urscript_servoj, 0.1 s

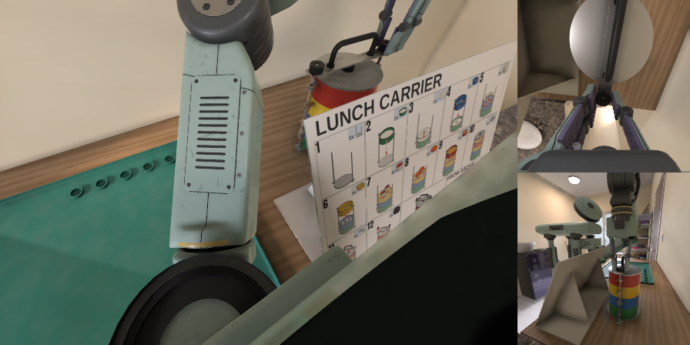R joints 28 120 78 63 66 113 -11, 464 -498 234, 0 1 -100, 100 3 0, 25. Torso joints 619. Base. Head -33 55. Camera 217 -39 437, 48 -31 -82, -54 -84 0
servoj([0.4813, 2.1016, 1.3568, 1.1005, 1.1589, 1.9804, -0.1857])
rq_move(203)
set_torso([0.619])
set_base([0.000, 0.000, 0.0000])
set_head([-0.5758, 0.9582])

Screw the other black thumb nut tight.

servoj([0.4876, 2.0688, 1.3055, 1.1039, 1.2045, 2.0038, 0.2869])
rq_move(213)
set_base([0.000, 0.000, -0.0003])
